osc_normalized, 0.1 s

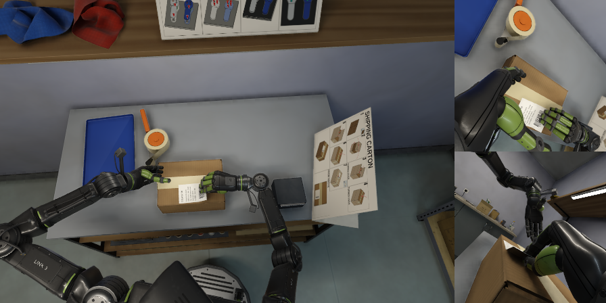R 456 66 132, -17 79 -59, -13 58 81, 0, tips 15 39 124, 20 50 125, 4 52 125, -13 50 121, -28 48 109. L 459 200 229, 26 -89 -39, -52 -46 72, 96, tips 15 26 115, 21 -120 115, 4 -121 116, -12 -121 113, -28 -116 93. Base. Camera 105 -84 1237, 43 7 -90, 18 -98 1

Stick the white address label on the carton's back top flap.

[-0.005, 0.009, 0.012, -0.023, -0.014, -0.001, 1.00, -0.004, -0.008, 0.006, 0.000, 0.020, 0.010, 0.002, 0.008, 0.005, 0.000, 0.000, 0.000, 0.000, 0.000, 0.000, 0.000, 0.000, 0.000, 0.000, 0.000, 0.000, -1.00, 0.000, 0.000, 0.000, 0.000, 0.000, 0.000, 0.000, 0.000, 0.000, 0.000, 0.000, 0.000, 0.000, 0.000, 0.000, 0.000, 0.000, 0.000]
